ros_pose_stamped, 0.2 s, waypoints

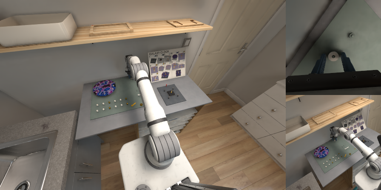R 801 -60 28, 1 0 -100, -77 -64 0, 40. Base. Head -21 50. Camera -4 122 705, 60 -23 -76, -36 -93 0
pose: {position: {x: 0.8011, y: -0.0598, z: 0.0275}, orientation: {x: -0.906, y: 0.422, z: -0.004, w: 0.001}}
gripper: {position: 0.0398}
base: {forward: 0.0000, left: 0.0000, turn_left: 0.000}
head: {pan: -0.372, tilt: 0.869}

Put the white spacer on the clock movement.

pose: {position: {x: 0.8011, y: -0.0604, z: 0.0268}, orientation: {x: -0.906, y: 0.422, z: -0.004, w: 0.001}}
base: {forward: 0.0001, left: 0.0000, turn_left: 0.000}
